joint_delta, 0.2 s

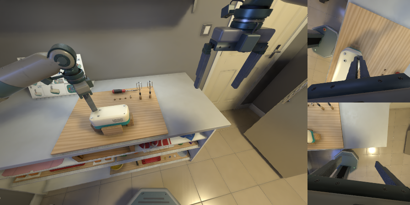R joints 127 47 -92 117 -56 100 -107, 451 -224 1194, 0 0 -100, 0 -100 0, 128. L joints 87 58 -71 120 97 -105 -166, 504 313 1012, 0 0 -100, 76 65 0, 8. Torso joints 670. Base. Camera 138 0 1400, 73 0 -69, 0 -100 0

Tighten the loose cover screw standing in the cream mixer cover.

L502501498501501501605515 B500500500
